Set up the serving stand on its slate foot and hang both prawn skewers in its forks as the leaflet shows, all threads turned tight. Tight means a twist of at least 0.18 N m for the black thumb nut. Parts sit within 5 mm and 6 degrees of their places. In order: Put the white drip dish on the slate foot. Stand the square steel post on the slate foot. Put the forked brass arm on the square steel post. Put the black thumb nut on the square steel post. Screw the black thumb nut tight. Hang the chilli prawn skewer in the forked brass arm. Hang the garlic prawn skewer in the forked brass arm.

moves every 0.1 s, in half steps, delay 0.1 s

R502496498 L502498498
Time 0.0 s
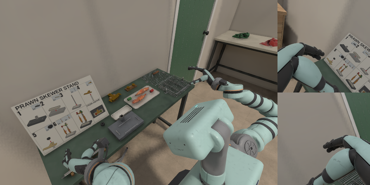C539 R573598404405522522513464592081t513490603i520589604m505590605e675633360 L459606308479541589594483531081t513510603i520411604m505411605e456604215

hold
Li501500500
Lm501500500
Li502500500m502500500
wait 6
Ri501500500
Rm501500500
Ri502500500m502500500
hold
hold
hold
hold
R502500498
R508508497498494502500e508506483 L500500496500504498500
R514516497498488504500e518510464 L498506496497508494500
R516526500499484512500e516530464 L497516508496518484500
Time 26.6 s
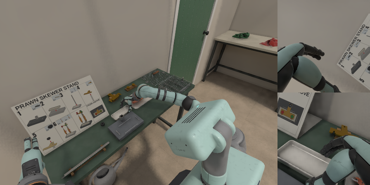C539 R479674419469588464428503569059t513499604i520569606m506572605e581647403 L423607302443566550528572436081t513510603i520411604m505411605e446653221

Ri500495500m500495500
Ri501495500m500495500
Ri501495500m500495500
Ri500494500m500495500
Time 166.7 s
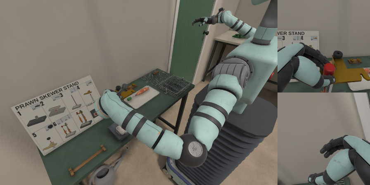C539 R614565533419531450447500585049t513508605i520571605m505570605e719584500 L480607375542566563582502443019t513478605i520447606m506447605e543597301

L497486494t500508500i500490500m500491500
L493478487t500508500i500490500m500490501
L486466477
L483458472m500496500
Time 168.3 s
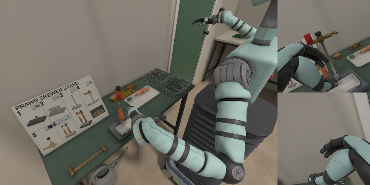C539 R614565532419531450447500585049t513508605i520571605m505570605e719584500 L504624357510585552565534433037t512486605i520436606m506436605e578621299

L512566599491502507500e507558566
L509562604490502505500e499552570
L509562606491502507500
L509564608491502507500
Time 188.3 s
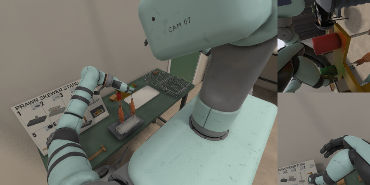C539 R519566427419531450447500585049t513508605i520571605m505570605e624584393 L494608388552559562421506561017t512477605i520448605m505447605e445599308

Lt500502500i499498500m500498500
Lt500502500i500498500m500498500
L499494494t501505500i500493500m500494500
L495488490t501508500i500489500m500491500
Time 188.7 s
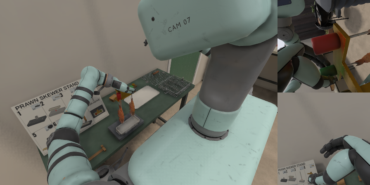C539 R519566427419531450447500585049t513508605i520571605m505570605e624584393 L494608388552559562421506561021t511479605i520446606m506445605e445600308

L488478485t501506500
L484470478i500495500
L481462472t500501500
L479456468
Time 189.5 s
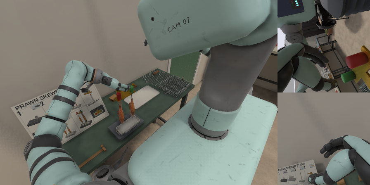C539 R519566427419531450447500585049t513508605i520571605m505570605e624584393 L486594376548559565418504557038t512486605i520436606m506436605e435596300

L475470416505474506500
L478474418507474505500
L481478434506478503500
L487484451502484502500
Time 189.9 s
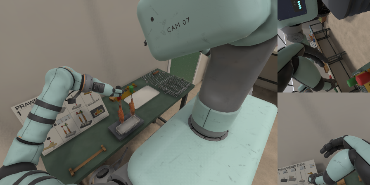C539 R519565426419531450447500585049t513508605i520571605m505570605e624584393 L480588359531557576408498539038t512486605i520436606m506436605e425599282

L493492475500492502500
L499496492
hold
hold
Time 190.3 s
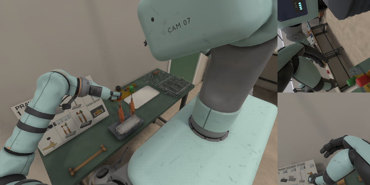C539 R519566427419531450447500585049t513508605i520571605m505570605e624584393 L479587355526557578406497534038t512486605i520436606m506436605e423599275

hold
hold
hold
hold
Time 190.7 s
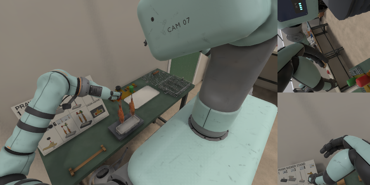C539 R519565427419531450447500585049t513508605i520571605m505570605e624584393 L479587355526557578406497534038t512486605i520436606m506436605e423599275

hold
hold
hold
hold
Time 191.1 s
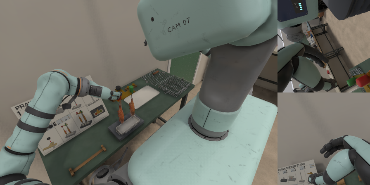C539 R519566427419531450447500585049t513508605i520571605m505570605e624584393 L479587355526557578406497534038t512486605i520436606m506436605e423599275

hold
hold
hold
hold
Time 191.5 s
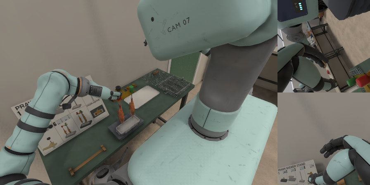C539 R519566427419531450447500585049t513508605i520571605m505570605e624584393 L479587355526557578406497534038t512486605i520436606m506436605e423599275

done
